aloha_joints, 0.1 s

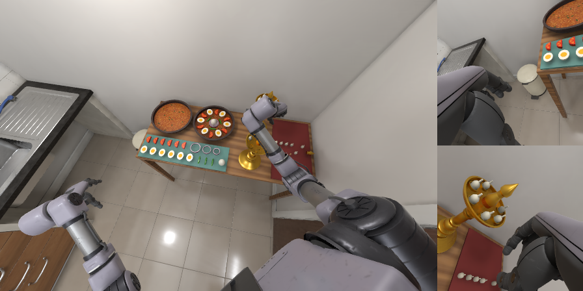R joints 11 22 103 -26 -108 45, 409 -515 1133, -29 -24 -93, 42 -90 9, 14, tips 15 26 124, 22 67 126, 5 43 74, -11 40 66, -27 38 59. L joints 23 17 89 22 -79 -6, 583 360 1063, -7 -3 -100, -99 11 6, 96, tips 15 12 123, 26 -105 124, 5 -106 125, -16 -106 122, -40 -102 103. Torso joints 653. Base. Camera 210 -35 1744, 35 -24 -90, -57 -82 0
[0.396, 0.290, 1.551, 0.388, -1.374, -0.097, 1.00, 0.015, 0.012, 0.123, 0.026, -0.105, 0.124, 0.005, -0.106, 0.125, -0.016, -0.106, 0.122, -0.040, -0.102, 0.103, 0.189, 0.392, 1.806, -0.456, -1.893, 0.788, 0.15, 0.015, 0.026, 0.124, 0.022, 0.067, 0.126, 0.005, 0.043, 0.074, -0.011, 0.040, 0.066, -0.027, 0.038, 0.059, 0.653, 0.000, 0.000, 0.000]

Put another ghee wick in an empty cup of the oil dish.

[0.396, 0.290, 1.551, 0.386, -1.375, -0.097, 1.00, 0.015, 0.012, 0.123, 0.026, -0.105, 0.124, 0.005, -0.106, 0.125, -0.016, -0.106, 0.122, -0.040, -0.102, 0.103, 0.111, 0.571, 1.737, -0.258, -1.787, 0.912, 0.15, 0.015, 0.026, 0.124, 0.022, 0.066, 0.125, 0.005, 0.044, 0.074, -0.011, 0.040, 0.066, -0.027, 0.038, 0.059, 0.653, 0.000, 0.000, 0.000]
